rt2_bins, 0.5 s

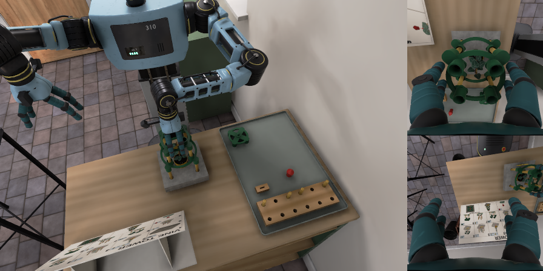R 443 -251 446, 0 0 -100, 0 100 0, 112, tips 19 -66 131, 19 66 131, -19 66 131, -19 -66 131. L 424 47 219, 1 -3 -100, -99 -12 -1, 106, tips 19 62 132, 19 -60 132, -19 -63 131, -19 64 131. Base. Camera 960 114 951, -59 4 -81, 16 99 -6

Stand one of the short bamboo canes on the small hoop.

0 128 128 128 128 128 128 0 128 128 128 128 128 128 128 128 128 128 128 128 129 130 152 127 128 130 1 128 128 128 128 128 127 128 128 128 128 127 128 128 128 128
